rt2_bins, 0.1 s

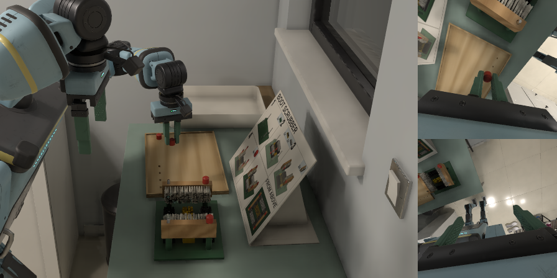R 352 -251 496, 0 0 -100, 0 -100 0, 110. L 432 304 167, 0 1 -100, -93 -36 -1, 18. Base. Camera 580 -1086 960, -2 87 -49, 100 4 3

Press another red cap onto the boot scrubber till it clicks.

0 128 128 128 128 128 128 0 129 109 128 128 128 128 236 128 128 128
